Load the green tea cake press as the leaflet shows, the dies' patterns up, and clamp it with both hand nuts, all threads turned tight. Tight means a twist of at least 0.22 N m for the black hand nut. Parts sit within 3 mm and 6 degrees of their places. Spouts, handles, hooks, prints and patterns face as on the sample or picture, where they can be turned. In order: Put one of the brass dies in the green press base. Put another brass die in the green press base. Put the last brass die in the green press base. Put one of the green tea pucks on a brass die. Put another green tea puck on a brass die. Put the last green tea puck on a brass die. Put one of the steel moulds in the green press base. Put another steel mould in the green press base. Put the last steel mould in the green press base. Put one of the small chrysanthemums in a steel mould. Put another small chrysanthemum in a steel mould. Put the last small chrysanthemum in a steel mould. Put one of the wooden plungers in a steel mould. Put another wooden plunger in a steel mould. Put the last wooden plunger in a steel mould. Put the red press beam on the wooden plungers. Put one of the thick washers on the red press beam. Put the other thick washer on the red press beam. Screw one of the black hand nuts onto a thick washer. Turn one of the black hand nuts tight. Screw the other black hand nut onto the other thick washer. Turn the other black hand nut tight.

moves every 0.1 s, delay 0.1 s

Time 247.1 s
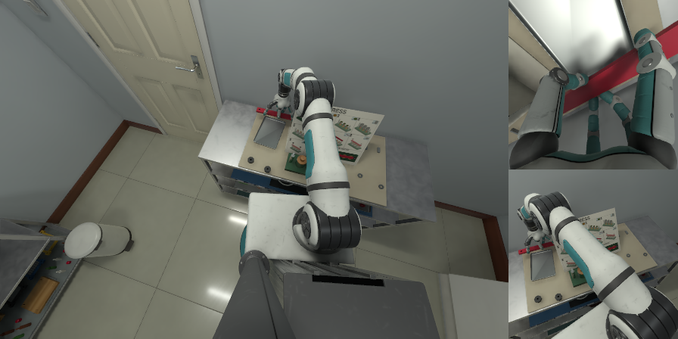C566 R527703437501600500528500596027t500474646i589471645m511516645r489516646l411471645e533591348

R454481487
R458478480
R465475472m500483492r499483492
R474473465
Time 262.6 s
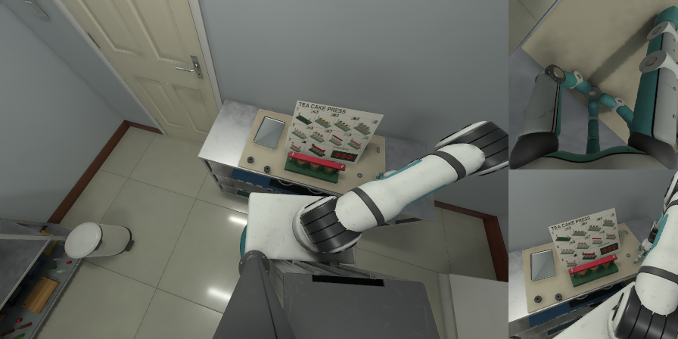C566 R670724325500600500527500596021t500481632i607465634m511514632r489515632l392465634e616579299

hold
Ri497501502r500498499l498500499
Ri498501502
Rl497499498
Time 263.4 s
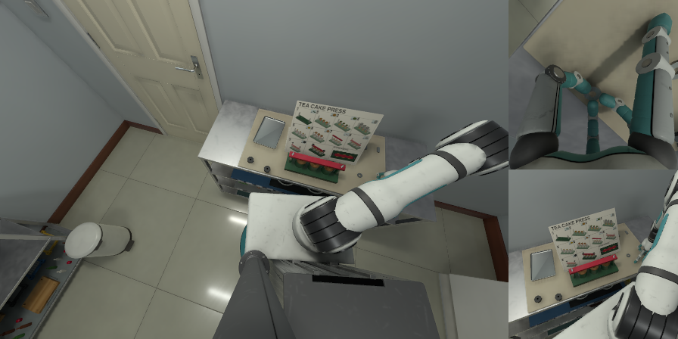C566 R670723325500600500527500596021t500481632i602467639m511514632r489515632l395466636e615578299

R499488500i502499498m498499499r501498499l501500500
R499485500t500503499l501500501
R496478500500499500500l501500501
R491471501i504499497m499498499l504501502
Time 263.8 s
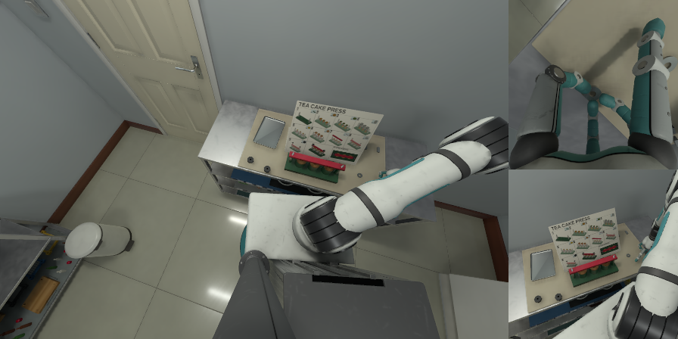C566 R669716325500600500527500596021t500481632i599468640m510515632r489515632l396466637e613573298

R481464505500499500500l502501501
R472461507500499500500
R465461509500499500500
R462463509500499500500i503499498m498497498r502497498
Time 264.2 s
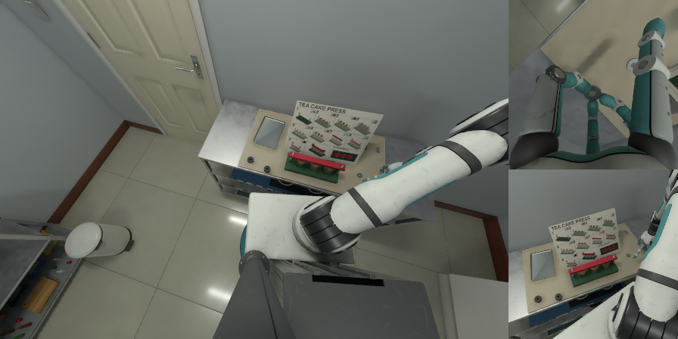C566 R659701328500600500526500597021t500481633i600468640m510515633r489515632l402468641e603558297

R461465510t500503497
R460467510500499501500i502499498
R458469511500498501500
R457470512
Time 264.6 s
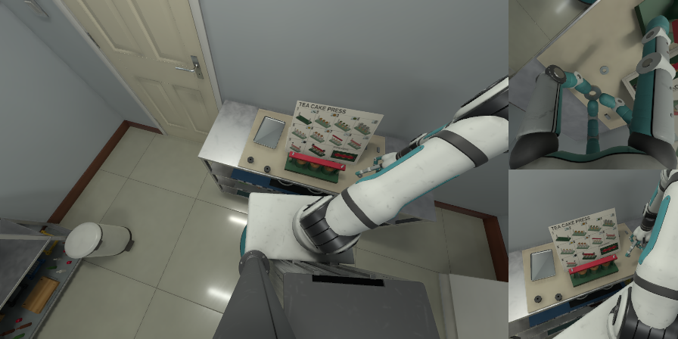C566 R644688332500600500524500597021t500481632i602467639m510514632r489514632l402469642e593547296

R456473513500499500500t500504498i497501502
R454477513500499500500i495502503
R453484514500498501500
R453492514
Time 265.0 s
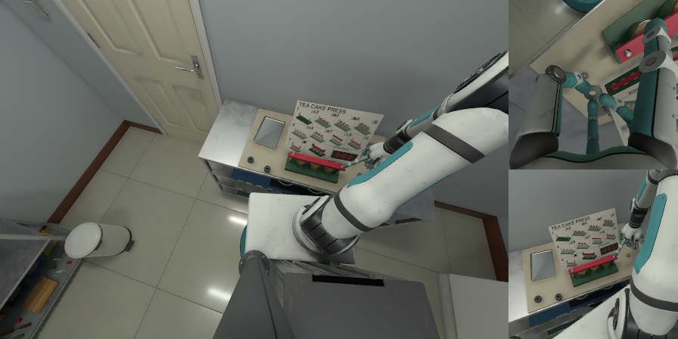C566 R625678338501600500522500597021t500481632i598468640m510514632r489514632l402469642e578537295

R460504511500499501500i496501502
R469513508
R482516505
R492515502
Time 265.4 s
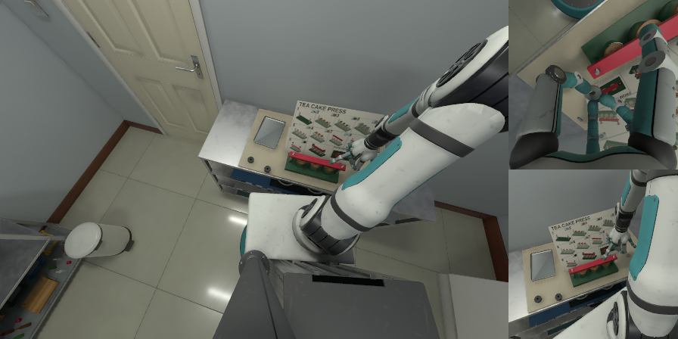C566 R609680343500600500521500598021t500481632i594469642m510514632r489514632l402469642e571535297

R498509500
R500503499
R500500499
hold
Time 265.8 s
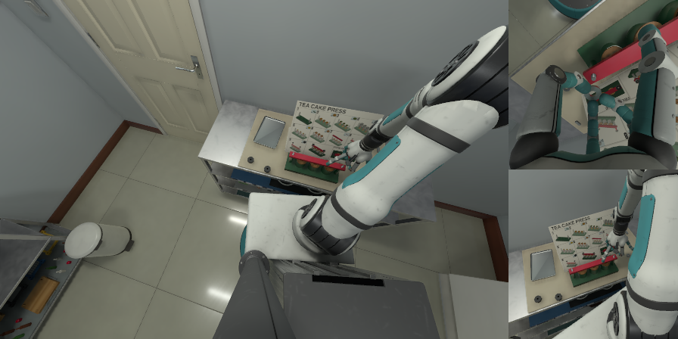C566 R608684343500600500521500598021t500481632i594469643m510514632r489514632l402469642e572536299

hold
R500499499500499500500
R500501499
R500511500
R499521500
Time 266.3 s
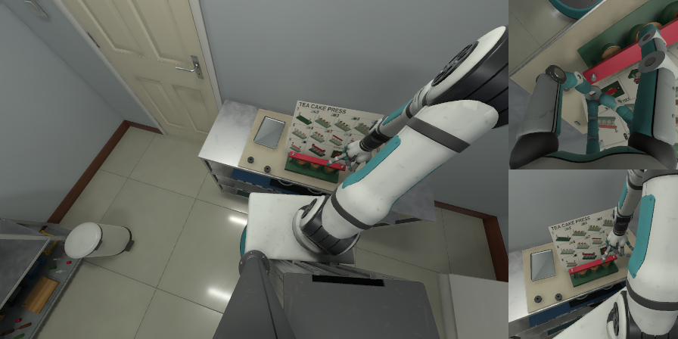C566 R608686343500600500520500598021t500481632i594469643m510514632r489514632l402469642e573538301

R500525500
R500524500
R500518499
R499511499
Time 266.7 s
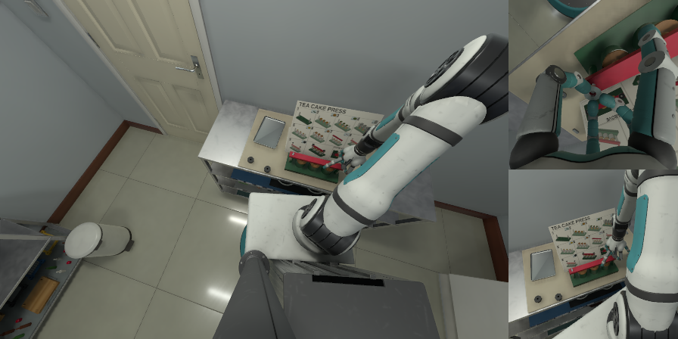C566 R608695343500600499520501598021t500481632i594469643m510514632r489514632l402469642e577542305

R499505499t500503498i501500499m499498499r501499500l495498496
Ri503499498l494498495
R500499499i504499498l493498495
Ri504499498
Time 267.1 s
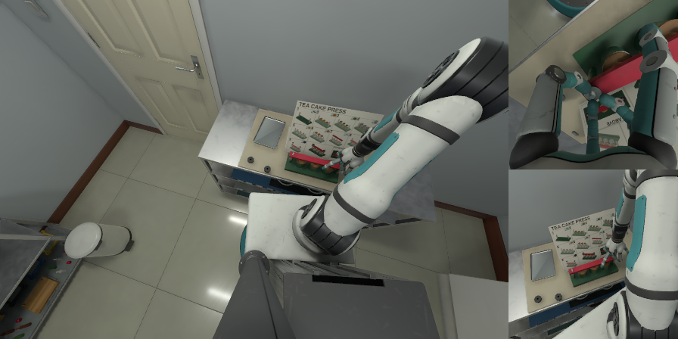C566 R608697344500600500520500598021t500481632i596469641m510515633r489515633l401468641e578544307

hold
hold
hold
R501500499
hold
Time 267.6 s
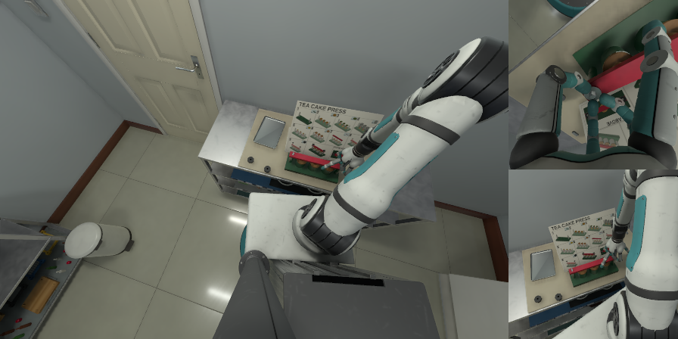C566 R608697343500600500520500598021t500481632i598468640m510515633r489515633l398467638e578544307

hold
Rm498498498r502498498
Rl497499498
Rt500501499m499499499r501499499l499499499
R500500499500499500500t500500501m500500501r500500501l501500500
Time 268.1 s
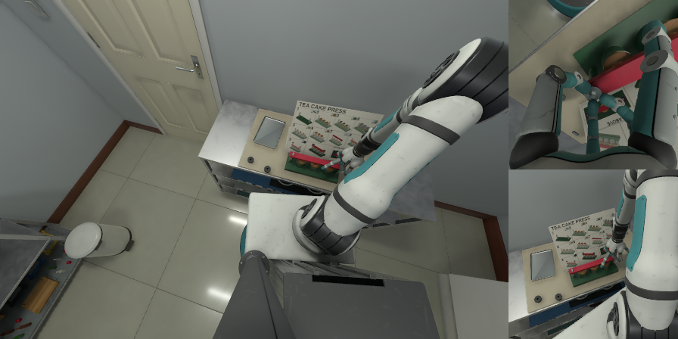C566 R608697343500600500520500598021t500481632i598468640m511515633r489515633l396467637e579544307

Rt500499500m500501500r500501500l501500501
R500500499500500500500m501501500r499501500l501501501
Rt500498500m501502500r499502500l502501502
Rt500498500r498502500l500501500
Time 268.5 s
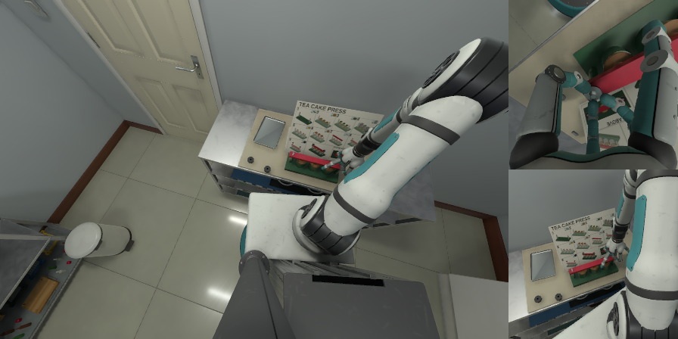C566 R608697343500600500520500598023t500480632i598468640m511515633r488516633l398467638e579544307

Rt500495500m503504500r497504500l499500499
Rt500496500i507497495m503504500r497504500l494498495
R500491499i511496492r498503500l495498496
R502477498i511496492l489496491
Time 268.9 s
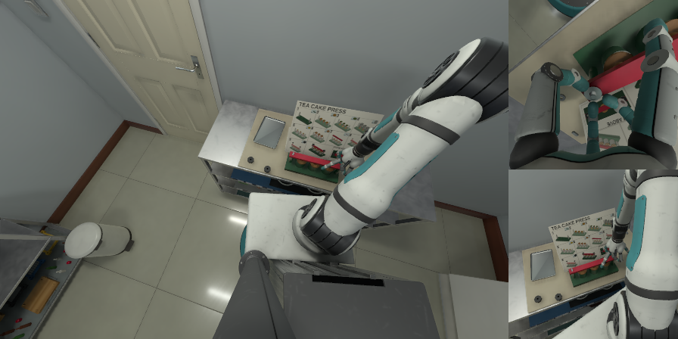C566 R608696343500600500520501598032t500476632i604466637m514519633r486519633l398467638e578544307

R512469496501499500500t500498500i508497493m502502500r499502500
R528471492500498500500i505499496r499502500l494498495
R543483490500497500500t500498500m501502500l496498496
R551500490500497500500i504499497l497499497
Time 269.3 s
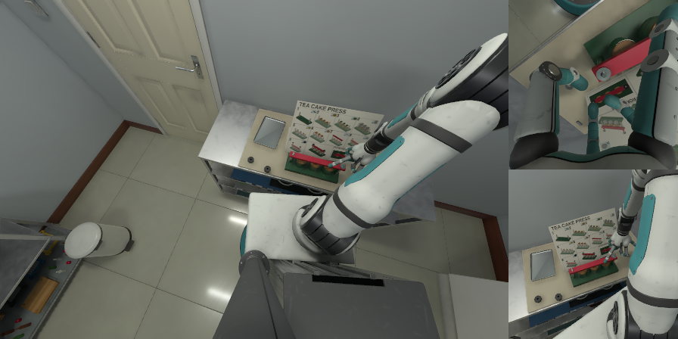C566 R617686342500600500518500598036t500474632i610464632m516521633r485521633l390465632e577539301

R552514491500497500500i502499498
R550522493500497500500l497499497
R543529496500497499500
R534537500500497499500
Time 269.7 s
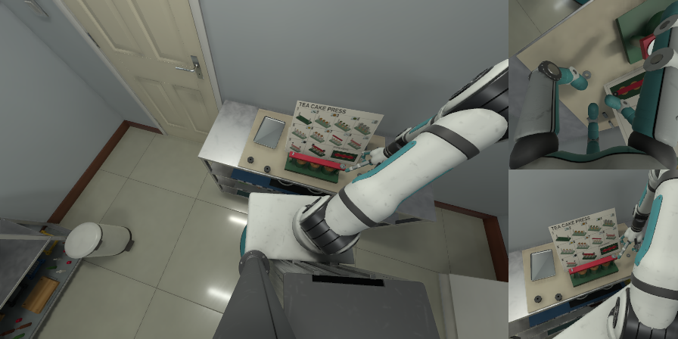C566 R640694338499600500512500599038t500473632i613463629m516522633r484522633l389464631e592550301

R521541504500497499500
R507540507500497499500
R498533507
R496524505500498499500
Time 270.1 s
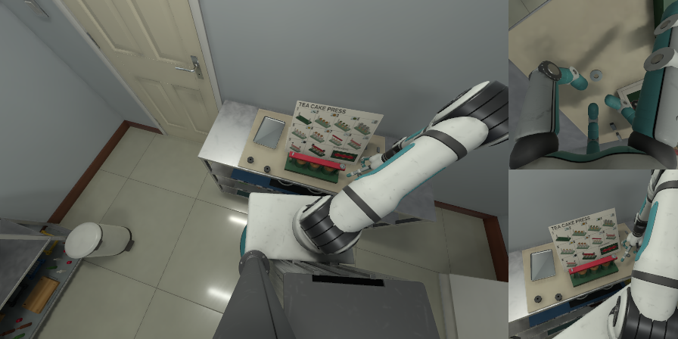C566 R645710341499600500508500600038t500473632i613463629m516522633r484522633l389464631e600561306

R497514502
R498506500
hold
hold
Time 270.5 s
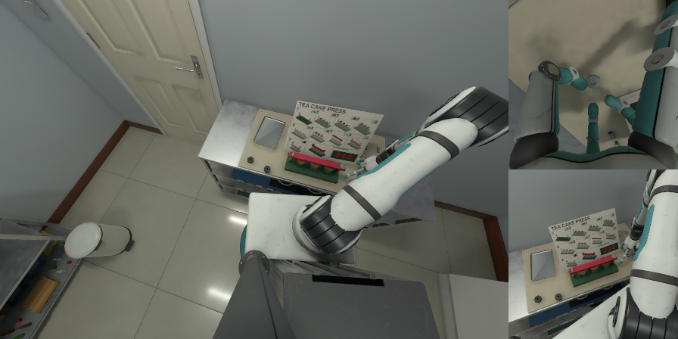C566 R645716342500600500507500600038t500473632i613463629m516522633r484522633l389464631e602566309

hold
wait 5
R499510499
R499520498
R499520498
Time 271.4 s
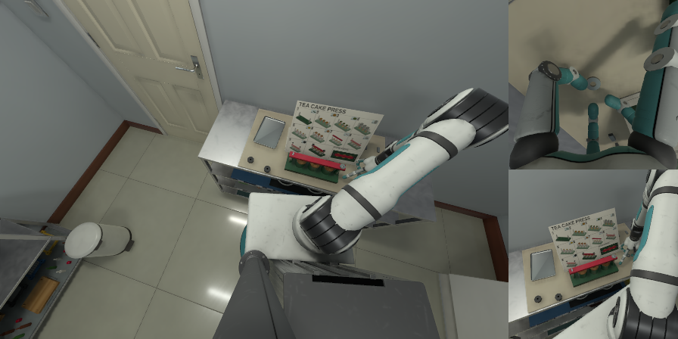C566 R645719342500600500507500600038t500473632i613463629m516522633r484522633l389464631e603567309

R499513499t500502500m499498499r501498499l498499498
R499506499t500505500m497495499r503496499
R499502499m497496500r503496500
Rt500504500m497496500r503496500
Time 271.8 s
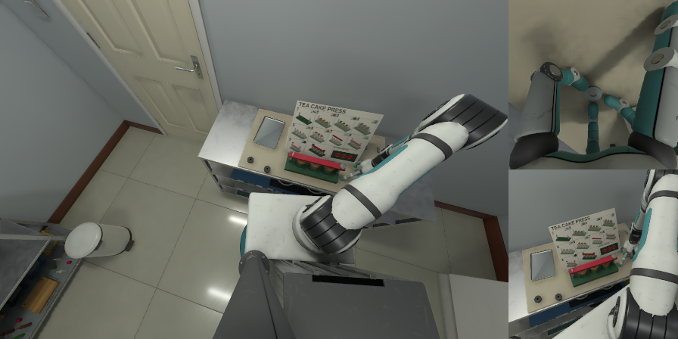C566 R645724341500600500507500600030t500477632i613463629m514519632r486519632l388464630e605573311

R499499499500499500500t500504500m497496500r503496500
Rt500504500m497496500r503496500
R499499499501501500500t500504500m497496500r503496500
R499499499501501500500t500504500m497496500r503496500
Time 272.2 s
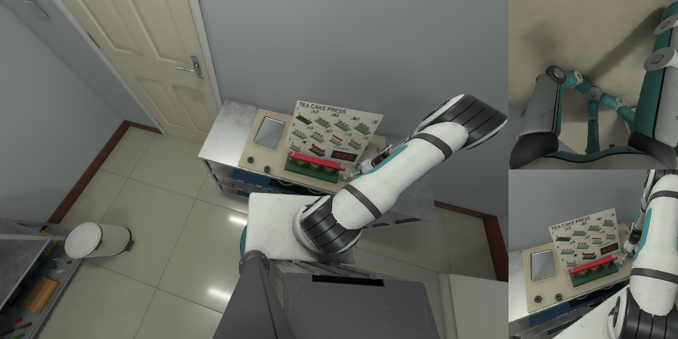C566 R645724341500600500506500600022t500481633i613463629m511515633r489515633l388464630e605573311

R499499499500499500500t500501499m499499499r501499499
Rt500503497i497501503m498497497r502497497l502501502
R499500499500501500500i494502505l505502505
R500500499500501500500i492503507l507502506
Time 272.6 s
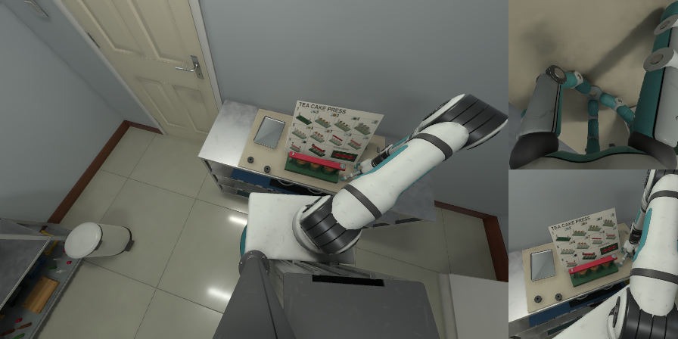C566 R645724341500600500507500600021t500481632i610464632m511515633r489515633l390464632e605572311

Rm498498498r502498498l507502506
R499500499500499499500i494502505
hold
Rl504501503
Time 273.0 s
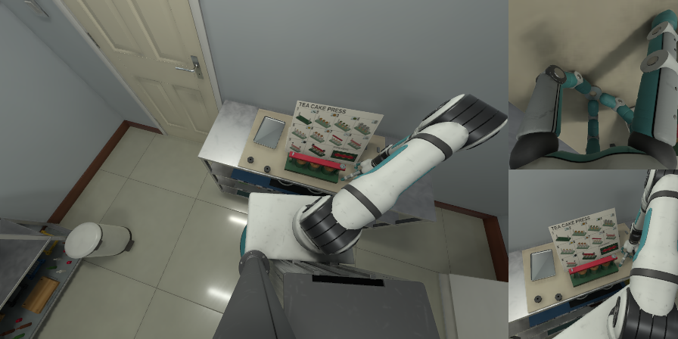C566 R645724341500600500506500600021t500481632i606466636m511515633r489515633l394466636e605572311

hold
R499500499
R499498499
R499496500
R500494500l503501502
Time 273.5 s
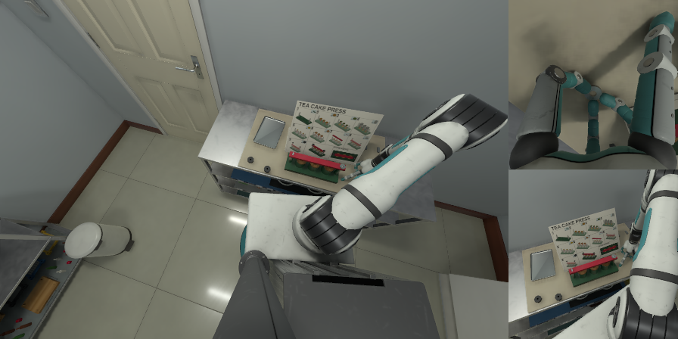C566 R645724341500600500506500600021t500481632i605466637m511515633r489515633l395466636e605572311

R500491499
R499488499r501497498l503501502
R499485499l504501502
R499477499500501500500
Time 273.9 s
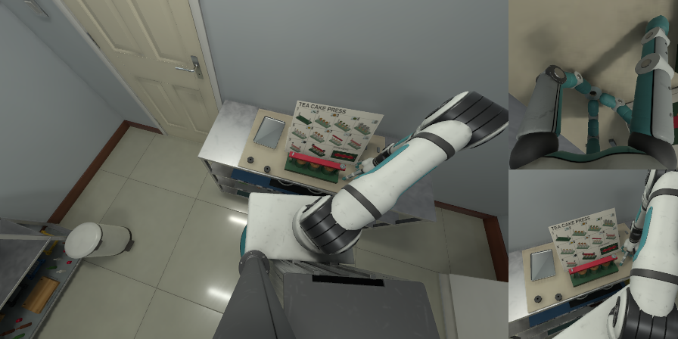C566 R645720341500600500506500600021t500481632i602467639m511515633r489515633l399467639e603568310

R498468499l503501502
R497458499500502500500l504502502
R494451500500503501500
R489448501500504500500
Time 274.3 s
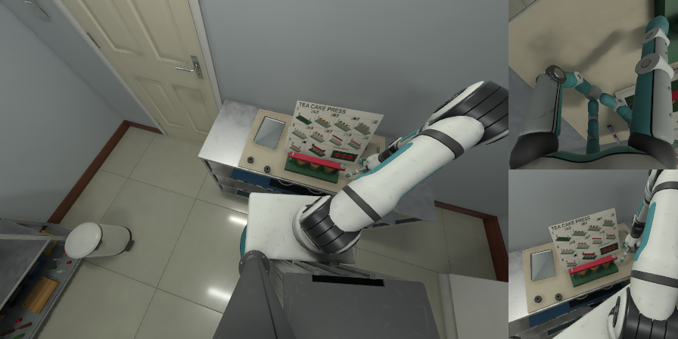C566 R644705341500600500509500600021t500481632i602467639m511515633r489515633l404469642e597556305

R482450502500504500500
R469459504500503500500
R459469507500503501500
R452478510500503501500
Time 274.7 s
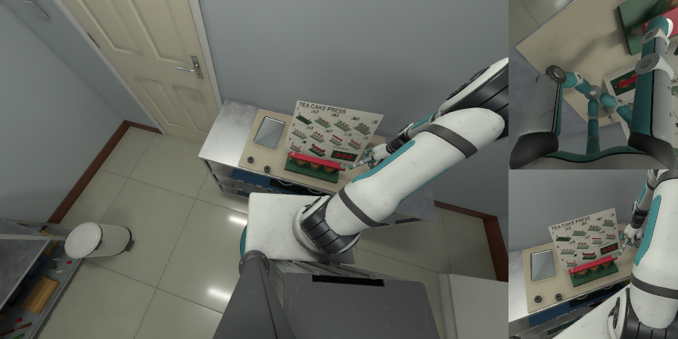C566 R637687343501600500514500599021t500481632i602467639m511515633r489515633l406470642e587545301

R450482511500504500500
R449485511500504500500
R449486511500503501500
R449487511500503501500
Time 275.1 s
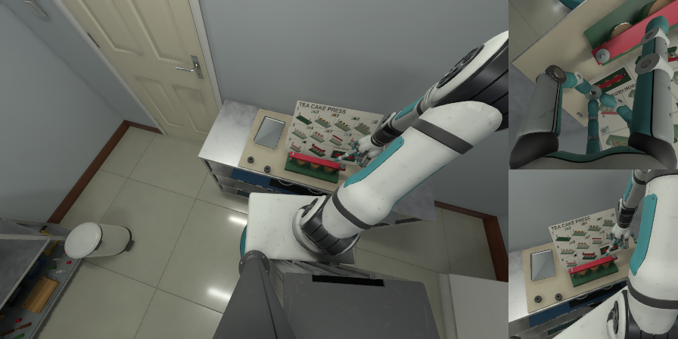C566 R616679347501600500519500598021t500481632i602467639m511515633r489515633l406470642e573537299

R450488512500503501500
R449490512500503501500
R449491511500504501500
R448492511501504501500
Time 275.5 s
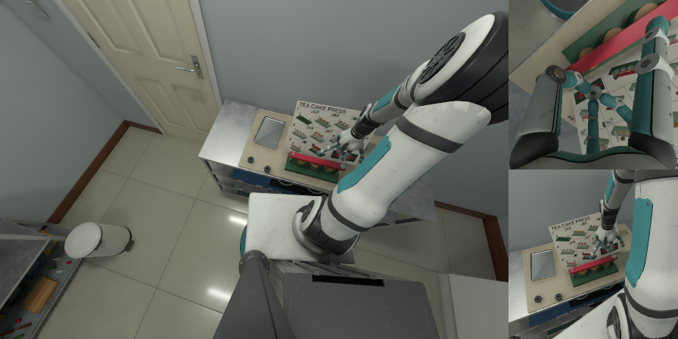C566 R591674353501600500524500597021t500481632i602467639m511515633r489515633l406470642e559531297

R448495510501503501500
R448498509500503501500
R448501509500503501500
R449506508500503501500
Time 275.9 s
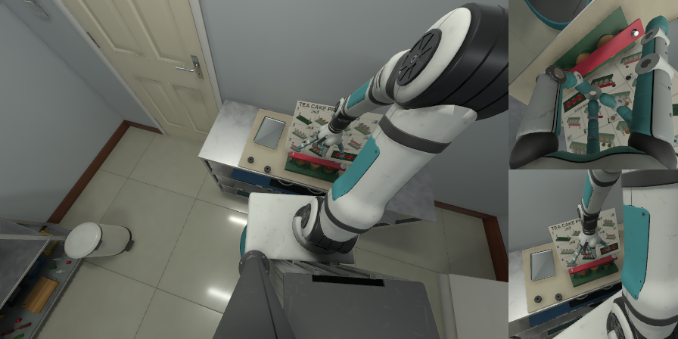C566 R571672357501600500529500596021t500481632i602467639m511515633r489515633l406470642e552530296

R452510507500503501500
R460516505500503501500
R470520504501503501500
R482520502
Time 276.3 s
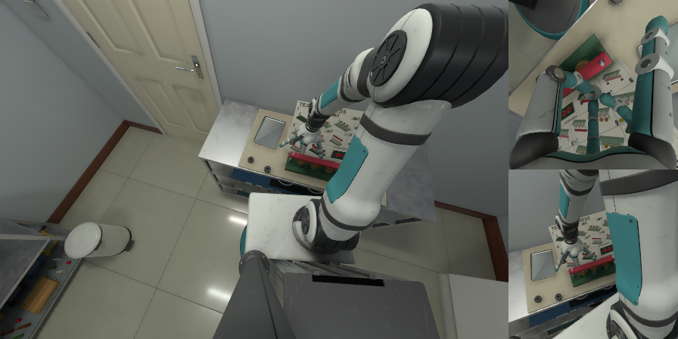C566 R549678361501600500534500594021t500481632i602467639m511515633r489515633l406470642e545532303

R493516500500501500500
R499509499
R500503499
R500500499501500501500
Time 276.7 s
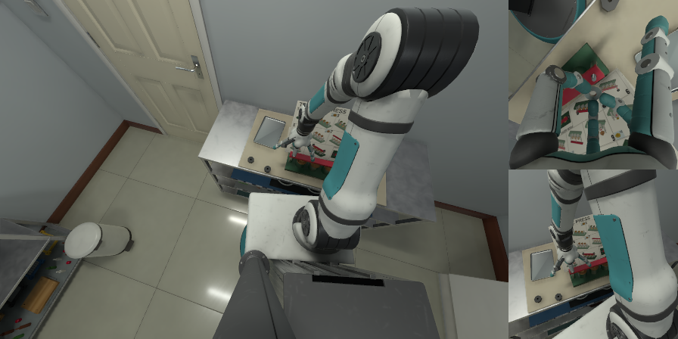C566 R546684361501600500535500594021t500481632i602467639m511515633r489515633l406470642e544534307

R501499499
hold
hold
hold
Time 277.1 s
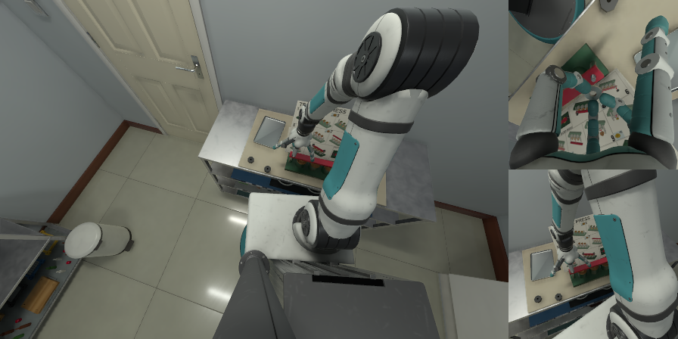C566 R546684361500600500535500594021t500481632i602467639m511515633r489515633l406470642e544534307

hold
hold
R502500499
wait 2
R501499498
hold
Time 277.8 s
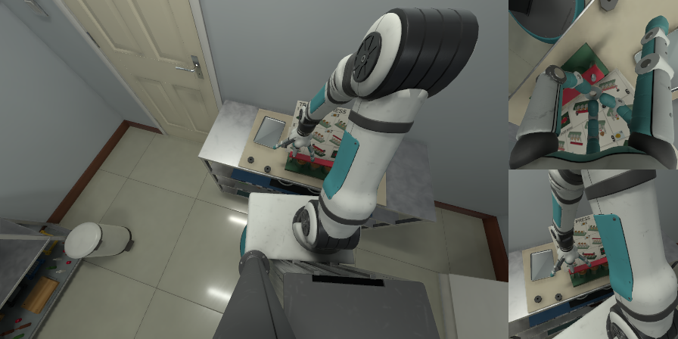C566 R546684361500600500535500594021t500481632i602467639m511515633r489515633l406470642e544534307

R501501499
R501511500
R502521500
R502525500
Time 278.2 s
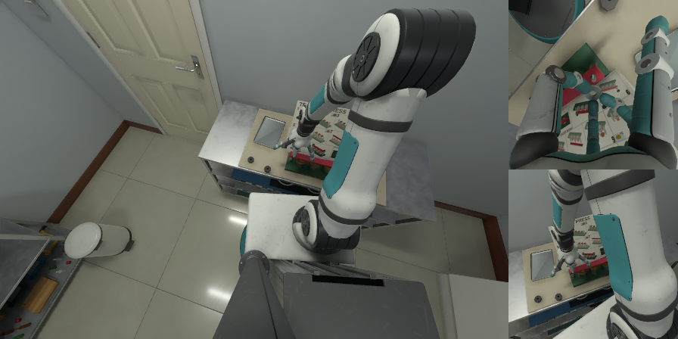C566 R546686361500600500535500594021t500481632i602467639m511515633r489515633l406470642e544536309

R501523500500500500500
R501517499
R501511498
hold
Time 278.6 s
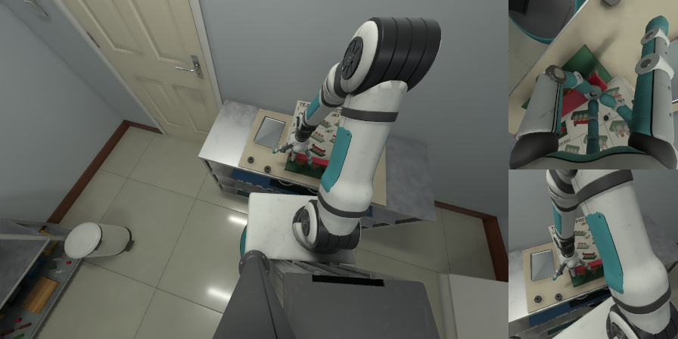C566 R546696361500600500535500594021t500481632i602467639m511515633r489515633l406470642e545541317

R501501499
hold
hold
Rt500502499r500498499l501500500
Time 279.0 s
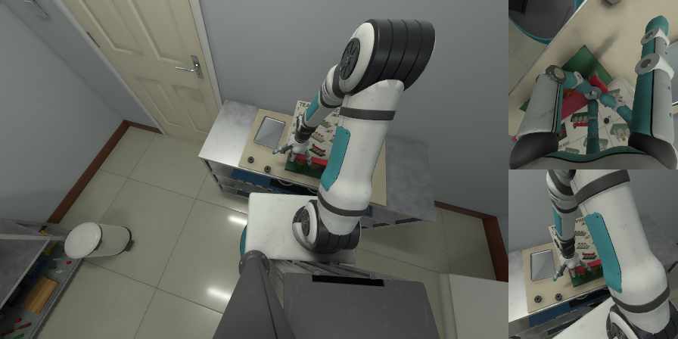C566 R546697361500600500535500594021t500481632i602467639m511515633r489514632l406470642e545542318

R501499499500499500500t500501500m499499500r500499500l501500500
Rt500499500m500501500r500501500l499500500
R501499499500501500500m501501500r500501500l499500500
R501499499500501500500t500498500r499501500
R500499499500499500500t500496500i504499497m503503500r497504500l493498496
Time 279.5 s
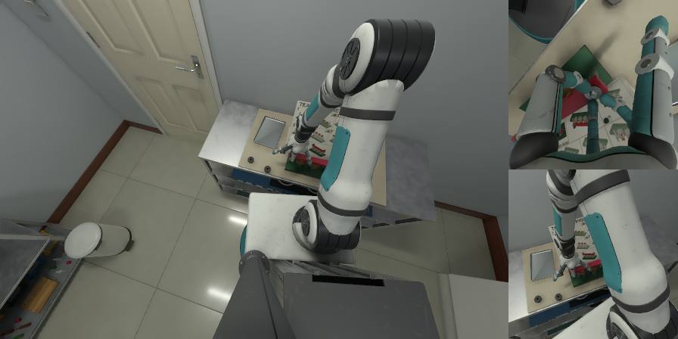C566 R546697361500600500536500593022t500480632i602467639m511515633r489515632l406470642e545542318

R500499499500499500500t500495500i506498496m503505500r497505500l488496492
R501498499500501500500i508497493l486495490
R501490499i507497493l489496492
R501482499i507498494l492497494
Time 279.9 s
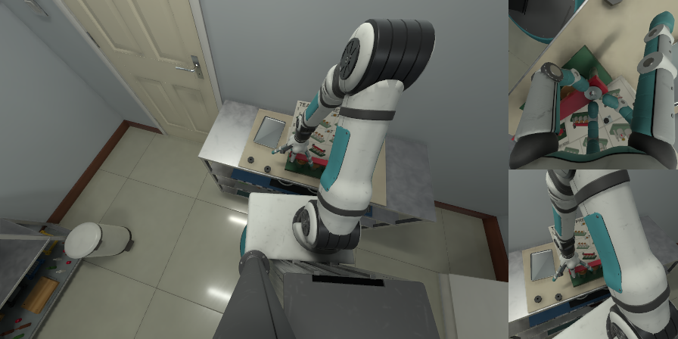C566 R546697361500600500535500594031t500476632i606466636m514519633r486519632l396466636e545542318

R501478499i507498494
R501479499
R500483499i503499497l498500498
R500487499l498499498
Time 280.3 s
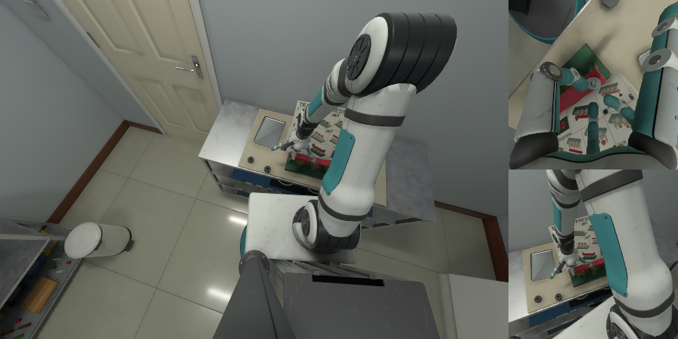C566 R546689361500600500536500593033t500475632i612464630m515520633r486520633l389464631e544537312

Rl497499497
R501497499
Ri502499498l499500499
Rl499500499
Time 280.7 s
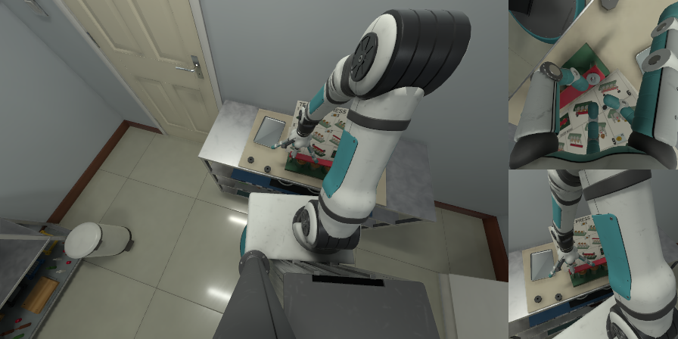C566 R546686361500600500536500593033t500475632i611464631m515520633r486520633l388464630e544536309

hold
Rt500493506i498501502m505506506r495507506l502500501
Rt500477513i488504509m516522515r483523515l510503507
Rt500453516i479507515m528538516r472538516l519506513
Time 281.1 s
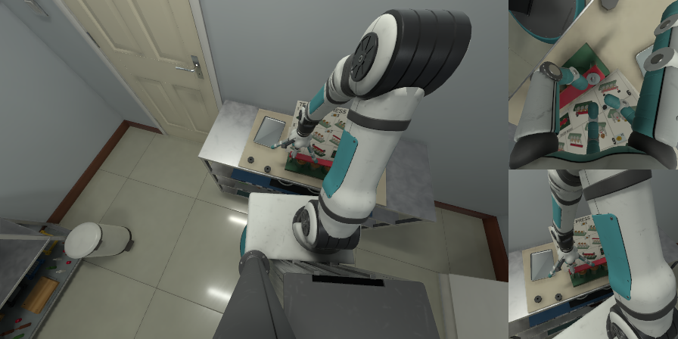C566 R546685361500600500536500593050t500467639i610464632m520527640r481527639l394465635e544536309

Rt500446508i477508514m532544507r468544507l520507511
Rt500460501i483506509m522531500r478531500
Rt500478497m513518497r487519497l507502502
Rt500492498
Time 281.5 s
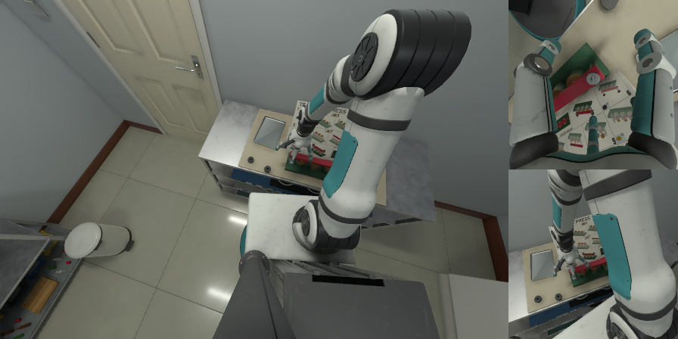C566 R546685361500600500536500593156t500413648i587472646m550569648r450570648l414472647e544536309

hold
R501498499t500505500i498500501m500499500r501499500l502501500
R499493498500498500500t500508500i495501500m497496499r503495500l505502500
R496488497500496500500t500511500i492503500m495493500r505493500l508503500
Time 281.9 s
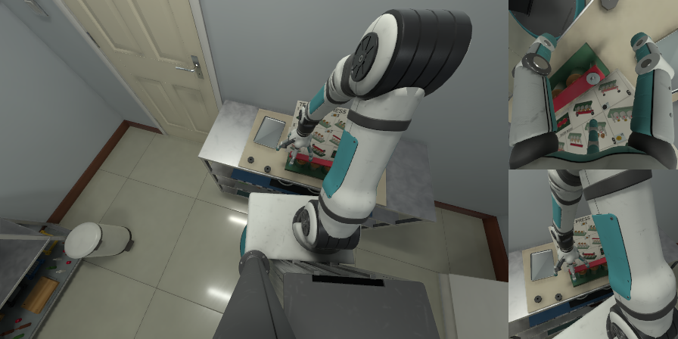C566 R546684361500600500535500594157t500415647i584473647m551570647r449571647l417473647e544535308

R492488496501495500500t500510499i490503499m494492499r506492499l509503499
R489490495500495501500t500508499i490503499m494492499r506491499l509503499
R487493494500495501500t500505500i490503500m494492500r506491500l510503500
R487496494500495500500t500504500i490503500m494492500r506492500l510503500
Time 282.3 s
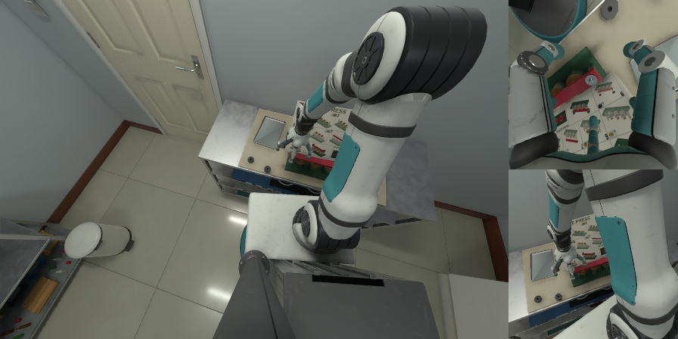C566 R542681360500600500528500596134t500426646i572476646m545561647r456561647l428476647e543533304

R486499493500495500500t500504500i489504500m494491500r506491500l511503500
R486502493500496500500t500506500i489504500m493491500r507491500l511504500
R486504494500496500500t500507500i489504500m493491500r507491500l511504500
R487505494500495500500t500508500i489504500m493491500r507491500l511504500
